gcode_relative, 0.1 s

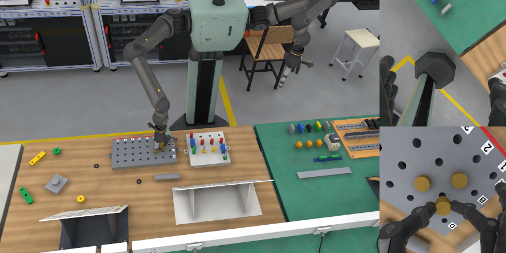R 584 -346 69, 0 1 -100, -71 70 1, 17, tips 0 -17 144, 23 78 145, 0 17 146, -23 88 141. L 405 329 354, 0 0 -100, 72 -69 0, 126, tips 0 76 145, 23 -74 147, 0 -74 147, -23 -74 147. Base. Camera 1535 -375 1379, -63 11 -77, 13 99 4

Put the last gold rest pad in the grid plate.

T1 G91 G1 X-0.5 Y-0.6 Z-2.7 A0.2 B0.0 C0.0 S1.9
T2 G91 G1 X-0.1 Y-0.3 Z0.2
